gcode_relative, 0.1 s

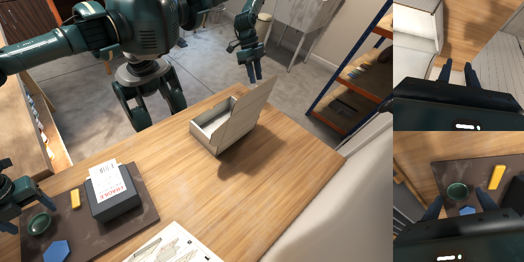R 395 -627 57, 16 -2 -99, 5 100 -2, 78. L 467 203 157, 55 -2 -83, 4 100 0, 30. Base. Camera 761 -424 610, -43 45 -78, 67 74 5

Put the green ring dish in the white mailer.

T1 G91 G1 X1.3 Y0.0 Z-8.2
